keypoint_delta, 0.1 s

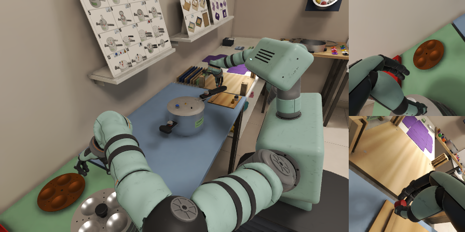R 275 627 1275, 0 100 0, 62 0 78, 9, tips 13 27 104, 20 49 105, 5 49 105. L -260 468 410, 0 100 0, 100 0 -9, 59, tips 12 -4 104, 18 -75 105, 3 -76 105. Base. Camera 685, -3 56 83, 100 5 0

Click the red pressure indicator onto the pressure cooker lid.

R500494500506499507495499493t501506499i499496498m501497499 L500500500504500500495500501t500500500i500500500m500500500 B500500500
